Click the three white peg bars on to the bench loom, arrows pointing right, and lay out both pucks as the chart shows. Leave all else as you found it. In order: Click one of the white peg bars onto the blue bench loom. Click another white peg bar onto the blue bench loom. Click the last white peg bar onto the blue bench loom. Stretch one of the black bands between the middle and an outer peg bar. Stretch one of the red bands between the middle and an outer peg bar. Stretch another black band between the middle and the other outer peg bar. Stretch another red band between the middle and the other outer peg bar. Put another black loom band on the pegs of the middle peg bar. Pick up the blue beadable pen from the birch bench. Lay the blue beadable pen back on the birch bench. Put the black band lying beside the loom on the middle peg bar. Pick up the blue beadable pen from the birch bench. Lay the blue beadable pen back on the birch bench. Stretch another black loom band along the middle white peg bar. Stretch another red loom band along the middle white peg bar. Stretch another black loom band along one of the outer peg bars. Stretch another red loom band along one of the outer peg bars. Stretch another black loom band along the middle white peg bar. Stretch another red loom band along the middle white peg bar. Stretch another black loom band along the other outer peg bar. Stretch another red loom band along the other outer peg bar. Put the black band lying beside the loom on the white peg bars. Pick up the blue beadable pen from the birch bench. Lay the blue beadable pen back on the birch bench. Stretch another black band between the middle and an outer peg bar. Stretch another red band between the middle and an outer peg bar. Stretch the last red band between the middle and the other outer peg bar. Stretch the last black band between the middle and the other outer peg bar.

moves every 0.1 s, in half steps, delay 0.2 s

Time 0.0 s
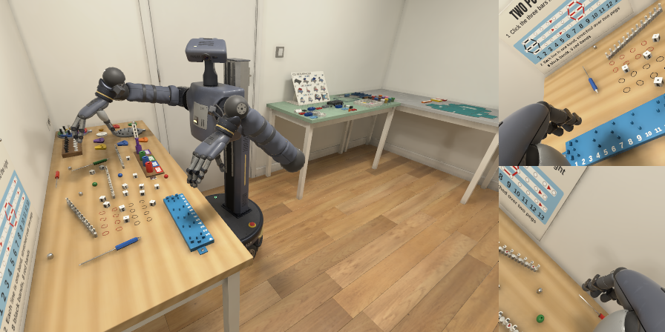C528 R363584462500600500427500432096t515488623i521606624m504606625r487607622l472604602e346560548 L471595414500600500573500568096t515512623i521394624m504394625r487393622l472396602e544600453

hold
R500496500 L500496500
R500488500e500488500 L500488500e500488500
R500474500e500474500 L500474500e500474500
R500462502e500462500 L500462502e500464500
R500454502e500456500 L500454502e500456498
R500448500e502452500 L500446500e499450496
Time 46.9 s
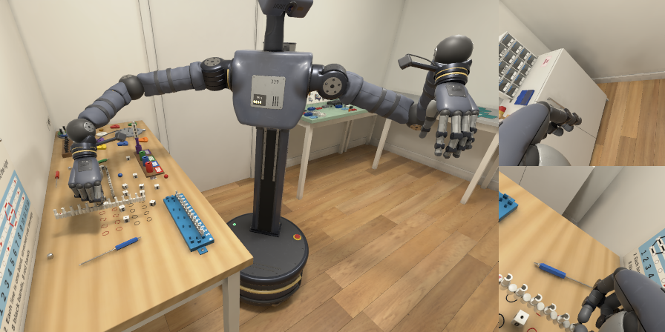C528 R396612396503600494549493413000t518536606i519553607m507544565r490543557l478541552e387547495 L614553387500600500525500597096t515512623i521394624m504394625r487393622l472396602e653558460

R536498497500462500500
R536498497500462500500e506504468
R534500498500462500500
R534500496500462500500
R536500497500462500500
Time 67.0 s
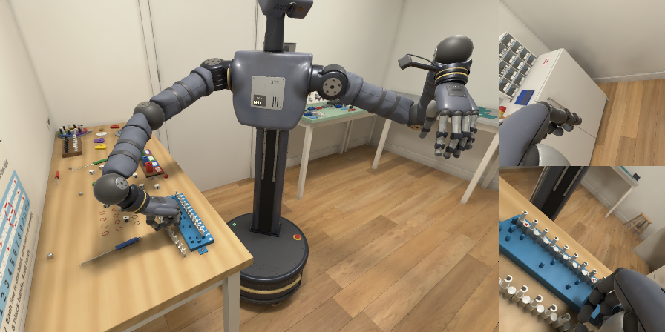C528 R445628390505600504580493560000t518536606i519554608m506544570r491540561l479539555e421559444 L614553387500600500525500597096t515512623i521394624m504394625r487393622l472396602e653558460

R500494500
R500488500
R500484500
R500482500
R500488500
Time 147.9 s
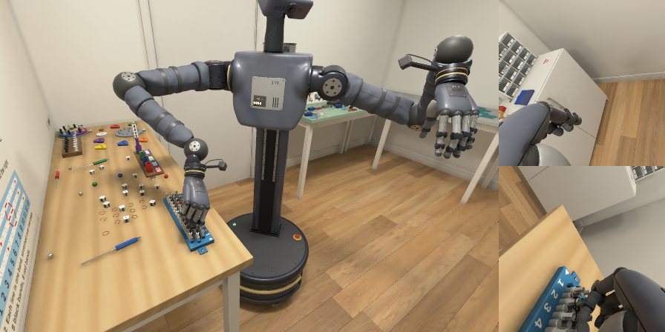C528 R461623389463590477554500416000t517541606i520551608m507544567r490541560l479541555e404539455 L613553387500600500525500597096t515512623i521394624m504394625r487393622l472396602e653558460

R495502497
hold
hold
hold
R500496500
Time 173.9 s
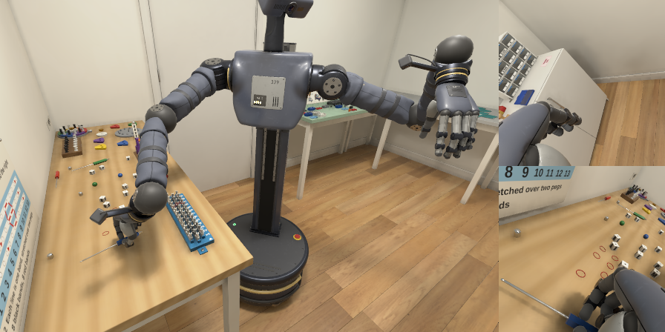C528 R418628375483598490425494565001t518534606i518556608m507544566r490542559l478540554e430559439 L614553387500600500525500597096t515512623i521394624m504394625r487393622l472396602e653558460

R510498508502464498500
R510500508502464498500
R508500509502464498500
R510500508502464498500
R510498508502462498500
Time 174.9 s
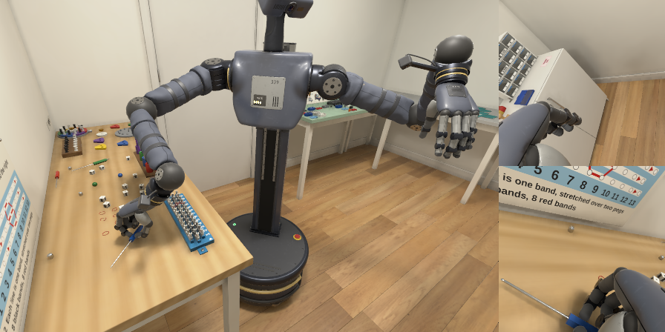C528 R424628379496599484400496505001t518534606i518556608m507544566r490542559l478540554e411556452 L614553387500600500525500597096t515512623i521394624m504394625r487393622l472396602e653558460

R510500508502464498500
R507500507502464498500
R507500507502464498500
R507500507500464498500
R507500507500466498500
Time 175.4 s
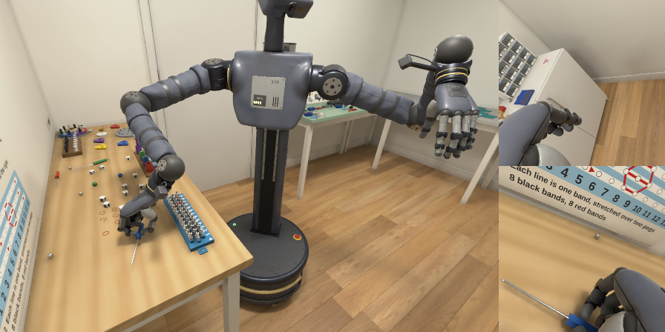C528 R426628381502599486404498472001t518534606i518556608m507544566r490542559l478540554e405553458 L614553387500600500525500597096t515512623i521394624m504394625r487393622l472396602e653558460

R507500507502470498500
R507500505502478498500
R505500503500486498500
R502500502500492498500
hold
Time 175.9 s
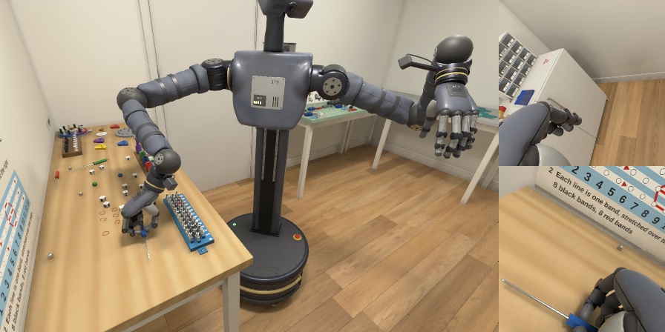C528 R428628383508599488415500447001t518534606i518556608m507544566r490542559l478540554e401552463 L614553387500600500525500597096t515512623i521394624m504394625r487393622l472396602e653558460

R500500500500500500500
hold
R500498500
R500492500503498504500e502488491
R502484500507494507500
R506470501516490511500
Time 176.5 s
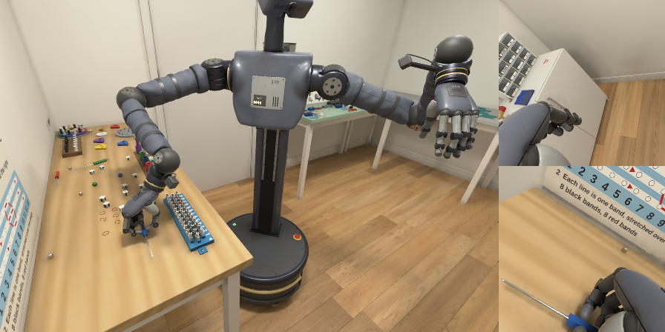C528 R429628383507599489416500445001t518534606i518556608m507544566r490542559l478540554e400551463 L613553387500600500525500597096t515512623i521394624m504394625r487393622l472396602e653558460

R507462503521486516500
R509454502524484518500
R511452504526482520500
R515454503526482522500
R521458506524484522500
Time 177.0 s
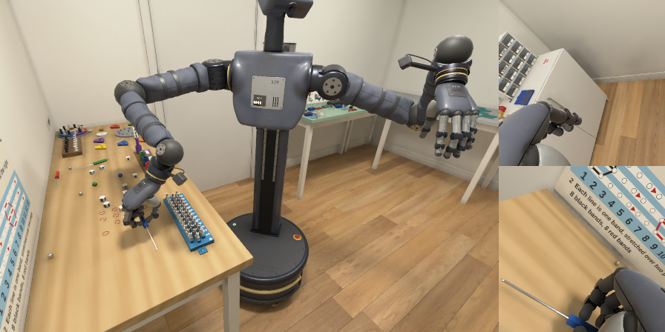C528 R430619384495600505423500436001t518534606i518556608m507544566r490542559l478540554e402545458 L614553387500600500525500597096t515512623i521394624m504394625r487393622l472396602e653558460

R532464508523484524500e535470457
R538466509523484524500
R543468511523486526500
R543472512523486526500
R543472512521486525500
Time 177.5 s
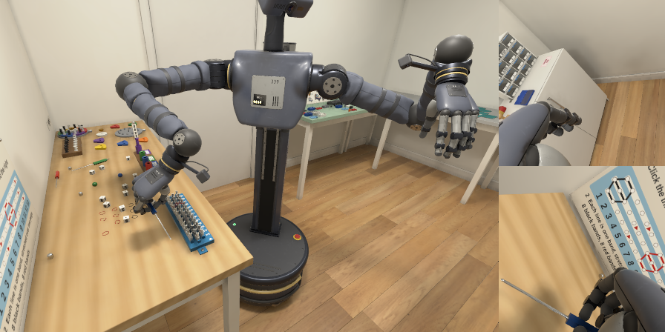C528 R437607387469592525435499424001t518534606i518556608m507544566r490542559l478540554e412537447 L614553387500600500525500597096t515512623i521394624m504394625r487393622l472396602e653558460

R543474512521486525500
R543480511518486523500e554474462 Le500500498
R540486509516488521500e556468463
R536492510513492518500e557466467
R532496508511494514500e550470475
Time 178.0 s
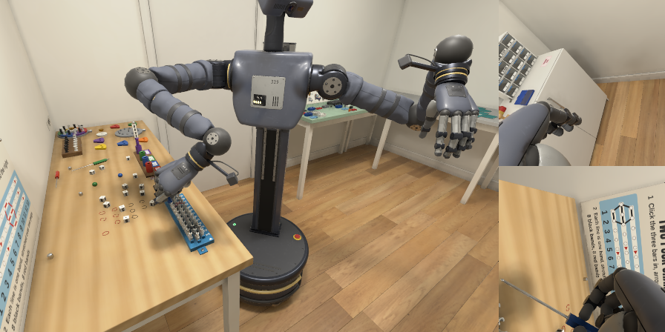C528 R448601391447577535445499416001t518534606i518556608m507544566r490542559l478540554e425531436 L614553387500600500525500597096t515512623i521394624m504394625r487393622l472396602e653558460

R523498506508496511500
R515498503505498507500
hold
hold
R500500500
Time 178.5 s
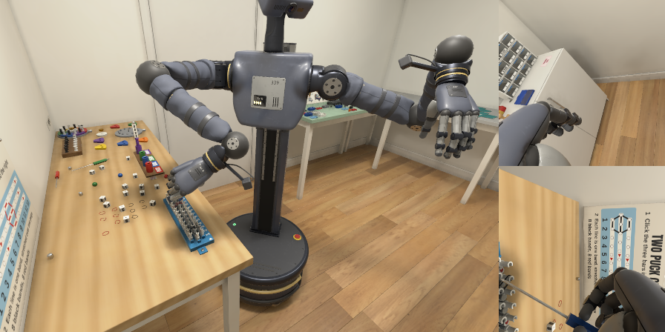C528 R453600392439570537448500415001t518534606i518556608m507544566r490542559l478540554e434528432 L614553387500600500525500597096t515512623i521394624m504394625r487393622l472396602e653558460

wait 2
R500502502
R500504502500498500500
R501508504
R501510504
R500512502
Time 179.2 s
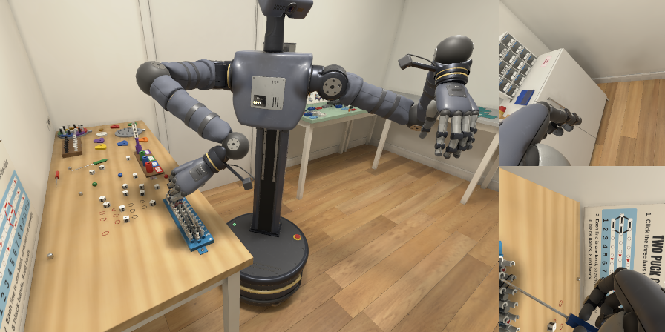C528 R453601392439570537449500414001t518534606i518556608m507544566r490542559l478540554e434528432 L614553387500600500525500597096t515512623i521394624m504394625r487393622l472396602e653558460

R500512500
R500512500
R500512500
R500510500
R498508500
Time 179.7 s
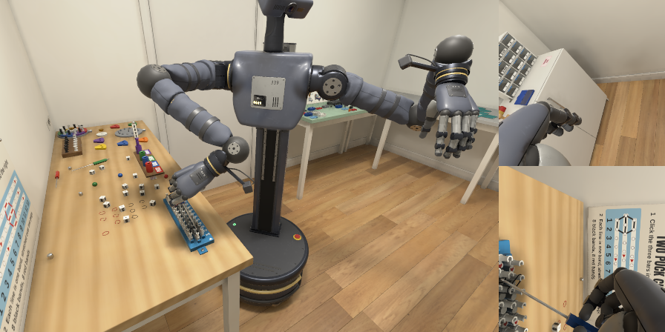C528 R453604393439570537448500414001t518534606i518556608m507544566r490542559l478540554e434530432 L614553387500600500525500597096t515512623i521394624m504394625r487393622l472396602e653558460

hold
hold
hold
R500502500
hold
R500506500498500498500
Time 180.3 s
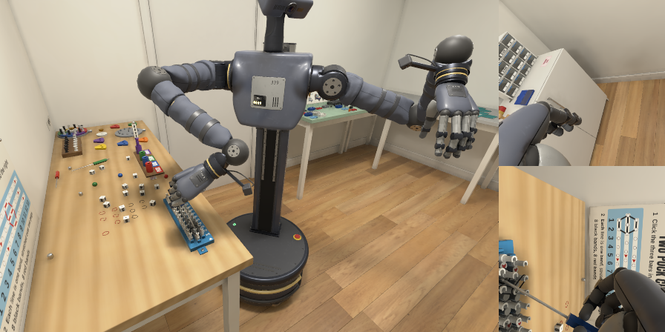C528 R453605393439570537449500414001t518534606i518556608m507544566r490542559l478540554e435531432 L614553387500600500525500597096t515512623i521394624m504394625r487393622l472396602e653558460

R502506498
R502508498
R504506497
R504506497
R504504497
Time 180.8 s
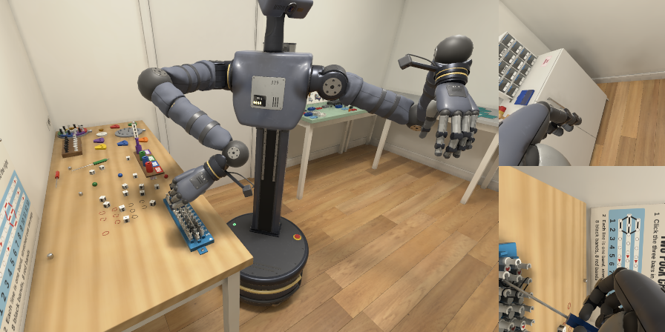C528 R454607392439571536448500414001t518534606i518556608m507544566r490542559l478540554e435533432 L614553387500600500525500597096t515512623i521394624m504394625r487393622l472396602e653558460

hold
hold
hold
R500502502500504498500
R501504504497508496500
R501506506497514494500
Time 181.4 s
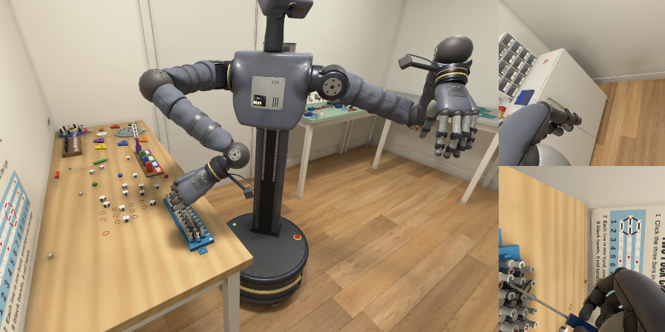C528 R454608392440571537448500415001t518534606i518556608m507544566r490542559l478540554e436533431 L614553387500600500525500597096t515512623i521394624m504394625r487393622l472396602e653558460

R499506508495518493500
R499506508492518491500e492504503
R501506508492518491500e492500503
R503508508494518491500e500494500
R503508508492518491500e502488498
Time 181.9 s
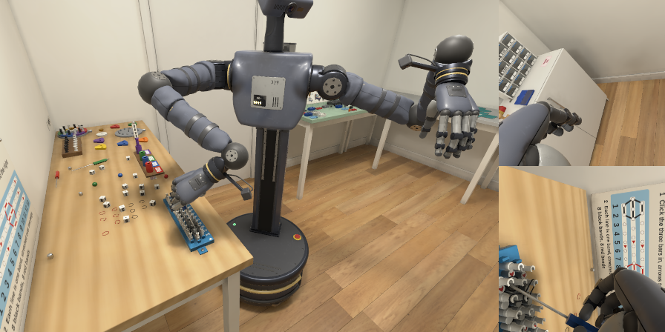C528 R455610394451577541436500423001t518534606i518556608m507544566r490542559l478540554e434535432 L614553387500600500525500597096t515512623i521394624m504394625r487393622l472396602e653558460

R505506507490518492500e498490500
R506506509490518492500
R505506507492516491500
R503508508490516492500
R501508508488512490500
